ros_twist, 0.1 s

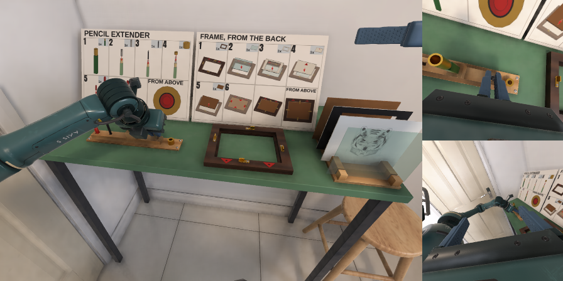R 402 -158 342, 10 99 -7, 98 -11 -18, 110. L 573 244 44, 59 0 -81, 0 -100 0, 9. Base. Camera 115 12 388, 78 11 -61, 14 -99 0

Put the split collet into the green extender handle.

right_twist: {linear: {x: 0.000, y: 0.000, z: 0.000}, angular: {x: 0.00, y: 0.00, z: 0.00}}
right_gripper: {position: 0.110}
left_twist: {linear: {x: 0.000, y: 0.000, z: 0.030}, angular: {x: 0.00, y: 0.00, z: 0.00}}
left_gripper: {position: 0.000}
cmd_vel: {linear: {x: 0.000, y: 0.000}, angular: {z: 0.00}}
